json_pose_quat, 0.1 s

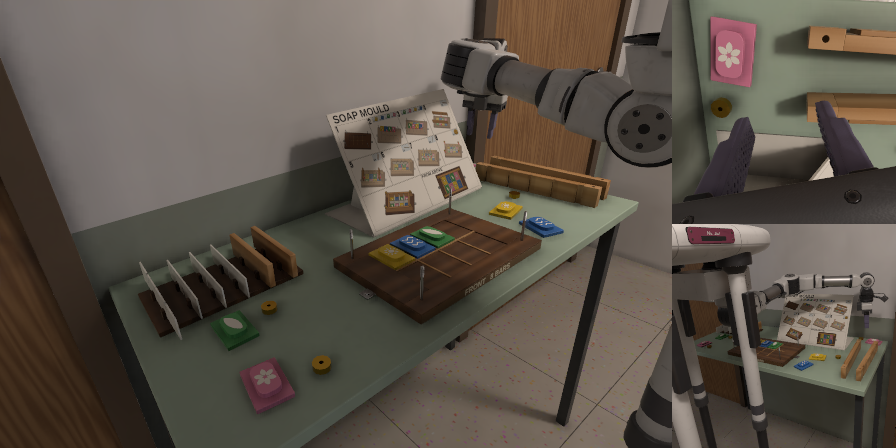R 771 -387 134, 9 -3 -100, -96 -26 -8, 50. Base. Camera 70 677 445, 73 -53 -44, -61 -79 -7
{"arm": {"position": [0.771, -0.387, 0.134], "rotation": [0.016, -0.793, 0.608, -0.045], "gripper": 0.050}, "base": [0.000, 0.000, 0.000]}

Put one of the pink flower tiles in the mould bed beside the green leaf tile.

{"arm": {"position": [0.821, -0.409, 0.112], "rotation": [0.031, -0.705, 0.706, -0.054]}}
